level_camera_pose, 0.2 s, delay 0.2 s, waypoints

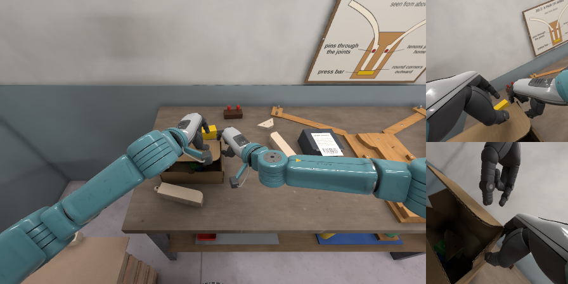R 29 468 408, -31 83 47, -36 -56 75, 20, tips 16 23 124, 15 71 125, 7 43 74. L -19 388 364, 38 87 33, -1 36 -93, 20, tips 15 -22 124, 15 -72 126, 6 -43 74. Base. Head 0 48. Camera 1382, 0 74 67, 100 0 0
R507617352469583547464444575020t500500500i500500500m500500500 L495597341538587533499536407020t500500500i500500500m500500500 B500500500 E500500

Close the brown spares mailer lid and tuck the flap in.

Ri500498500 L496599341537587533499536407019m499500500 E501501
